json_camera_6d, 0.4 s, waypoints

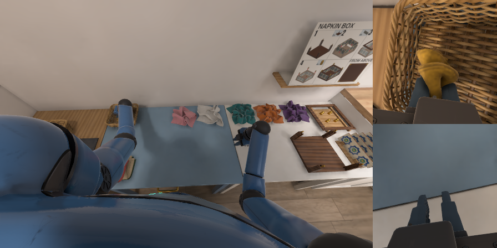R 307 110 827, -19 40 90, -6 -92 40, 22. L -490 -57 989, -54 26 80, 84 26 48, 18. Base. Camera 1610, 0 -56 -83
{"right": {"position": [0.307, 0.110, 0.827], "rotation": [-0.981, -0.023, -0.193, -0.057, -0.915, 0.399], "gripper": 0.022}, "left": {"position": [-0.490, -0.057, 0.989], "rotation": [0.082, -0.929, 0.361, 0.837, 0.260, 0.481], "gripper": 0.018}, "base": [0.000, 0.000, 0.000]}

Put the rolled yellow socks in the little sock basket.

{"right": {"position": [0.307, 0.111, 0.827], "rotation": [-0.981, -0.023, -0.193, -0.057, -0.915, 0.399], "gripper": 0.022}, "left": {"position": [-0.492, -0.054, 0.994], "rotation": [0.082, -0.929, 0.361, 0.836, 0.261, 0.482], "gripper": 0.015}, "base": [0.000, 0.000, 0.000]}
